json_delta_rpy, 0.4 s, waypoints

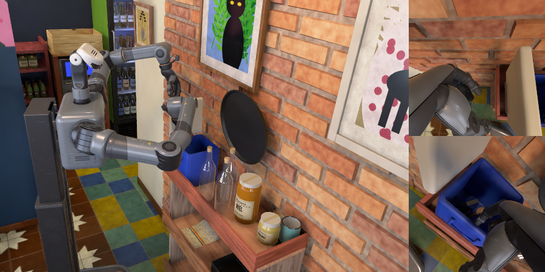R 459 23 207, -34 -15 -93, 88 30 -38, 49, tips 17 2 124, 28 91 125, 6 44 75, -13 40 66. L 469 258 381, -14 -56 -82, -61 -60 52, 45, tips 17 -16 123, 26 -77 124, 6 -78 124, -15 -78 121. Camera 191 -1409 990, 24 86 -44, 97 -24 6

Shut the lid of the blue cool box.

{"right": {"position": {"x": 1.6, "y": -2.8, "z": 36.8}, "rotation": {"roll": 4.2, "pitch": -1.8, "yaw": -1.2}, "grip": 0.48, "thumb": {"thumb_x": 0.2, "thumb_y": 0.6, "thumb_z": -0.1}, "index": {"index_x": -0.5, "index_y": -3.9, "index_z": 0.0}, "middle": {"middle_x": 0.0, "middle_y": 0.0, "middle_z": -0.1}, "ring": {"ring_x": -0.1, "ring_y": 0.0, "ring_z": 0.1}}, "left": {"position": {"x": -1.2, "y": -0.2, "z": 0.6}, "rotation": {"roll": 0.0, "pitch": -0.1, "yaw": 0.0}, "thumb": {"thumb_x": 0.1, "thumb_y": 0.3, "thumb_z": 0.0}, "index": {"index_x": -0.4, "index_y": -0.2, "index_z": 0.0}, "middle": {"middle_x": 0.0, "middle_y": -0.2, "middle_z": 0.1}, "ring": {"ring_x": -0.4, "ring_y": -0.2, "ring_z": 0.0}}}
